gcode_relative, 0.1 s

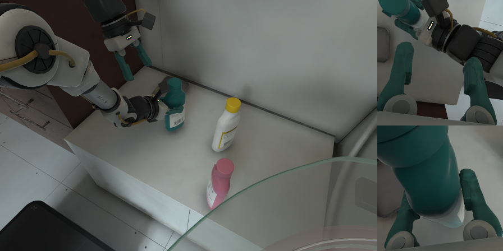R 633 -142 129, 84 -29 -46, -33 -94 0, 42. L 565 -81 292, -2 -41 -91, -100 4 0, 58. Camera 215 -397 639, 56 26 -78, 47 -88 4

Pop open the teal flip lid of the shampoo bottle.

T1 G91 G1 X-15.5 Y4.8 Z1.1 A0.3 B0.0 C2.9 S33.1
T2 G91 G1 X0.0 Y-1.9 Z-1.7
